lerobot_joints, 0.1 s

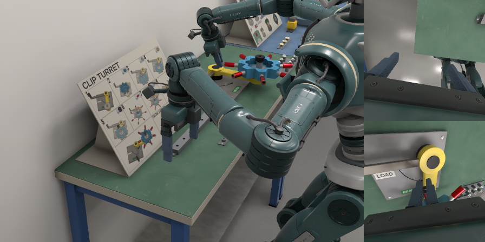R joints 94 27 -109 60 -88 95 16, 559 -286 92, -18 -32 -93, 29 -92 26, 9. L joints 110 98 -98 125 -85 101 -152, 302 418 180, 1 0 -100, 0 -100 0, 110. Torso joints 413. Base. Camera -199 1233 798, 45 -74 -50, -85 -53 1
{"right_j1.pos": 93.9, "right_j2.pos": 27.1, "right_j3.pos": -109.3, "right_j4.pos": 59.9, "right_j5.pos": -88.4, "right_j6.pos": 95.4, "right_j7.pos": 16.3, "right_grip.pos": 9, "left_j1.pos": 110.5, "left_j2.pos": 97.6, "left_j3.pos": -98.3, "left_j4.pos": 125.0, "left_j5.pos": -85.4, "left_j6.pos": 100.9, "left_j7.pos": -151.9, "left_grip.pos": 100, "t1.pos": 413.4, "forward.pos": 0.0, "left.pos": 0.0, "turn_left.pos": 0.0}

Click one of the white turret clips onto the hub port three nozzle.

{"right_j1.pos": 94.2, "right_j2.pos": 28.9, "right_j3.pos": -109.5, "right_j4.pos": 63.1, "right_j5.pos": -88.3, "right_j6.pos": 95.8, "right_j7.pos": 17.6, "right_grip.pos": 0, "left_j1.pos": 110.6, "left_j2.pos": 97.9, "left_j3.pos": -98.1, "left_j4.pos": 125.4, "left_j5.pos": -85.3, "left_j6.pos": 101.0, "left_j7.pos": -151.8, "left_grip.pos": 100, "t1.pos": 413.5, "forward.pos": 0.2, "left.pos": 0.1, "turn_left.pos": 0.0}
